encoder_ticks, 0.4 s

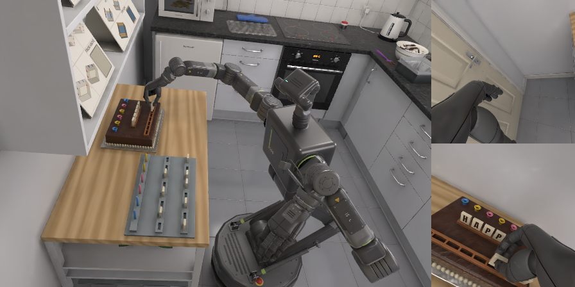R joints 104 78 -84 90 -98 64 -146, 549 -475 121, 9 19 -98, 96 -28 4, 3, tips 15 37 124, 24 56 125, 6 55 125, -10 43 56, -22 41 51. L joints 130 87 -71 120 85 -112 51, 342 431 259, 0 -1 -100, -91 -42 0, 96, tips 15 12 123, 21 -106 124, 4 -106 125, -13 -107 122, -28 -104 102. Torso joints 208. Base. Camera 726 831 999, -30 -71 -64, -95 28 12
3235,2932,1098,3067,928,2773,383,3,15,37,124,24,56,125,6,55,125,-10,43,56,-22,41,51,3522,3035,1235,3409,3020,775,2623,96,15,12,123,21,-106,124,4,-106,125,-13,-107,122,-28,-104,102,208,0,0,2048

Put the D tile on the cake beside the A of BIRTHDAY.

3257,2940,1040,3076,930,2738,390,0,16,51,120,23,48,123,5,48,121,-10,43,56,-22,41,51,3522,3035,1235,3409,3020,775,2623,96,15,12,123,21,-106,124,4,-106,125,-13,-107,122,-28,-104,102,208,0,0,2048
